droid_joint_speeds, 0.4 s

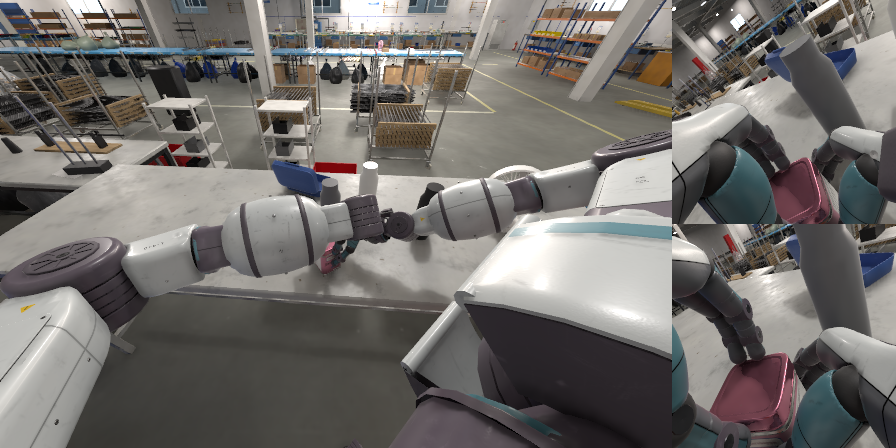R joints 99 93 -131 121 -60 -1 -162, 473 -353 975, 15 79 -60, 96 -26 -10, 69, tips 22 13 153, 30 101 155, 6 104 155. L joints 84 -9 -96 103 32 -105 103, 471 -337 1048, 16 3 -99, -99 6 -16, 65, tips 22 -13 153, 30 -98 155, 6 -99 154. Torso joints 567. Head -40 43. Camera 91 -53 1553, 56 -47 -68, -65 -76 0

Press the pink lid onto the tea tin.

[0.02, 0.00, -0.02, 0.00, 0.00, 0.00, 0.00, 0.54, 0.000, 0.000, 0.000, 0.000, 0.000, 0.000, 0.000, 0.000, 0.000, -0.01, -0.01, -0.01, -0.01, -0.01, -0.01, 0.01, 0.57, 0.000, 0.000, 0.000, 0.000, 0.000, 0.000, 0.000, 0.000, 0.000, 0.000, 0.00, 0.00]
